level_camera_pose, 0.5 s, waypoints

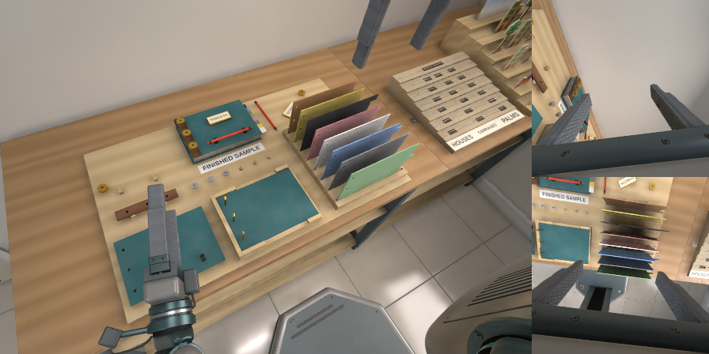R 244 310 478, 0 100 0, 89 0 46, 128. L -155 480 236, -23 -8 97, 4 -100 -8, 104. Base. Camera 695, 5 84 53, 100 -6 0
R561577369500600500589500546128 L461620309477492597504400492104 B500500500

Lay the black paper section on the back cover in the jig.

R556589373500600500600500504128 L497629303483454587523412458015
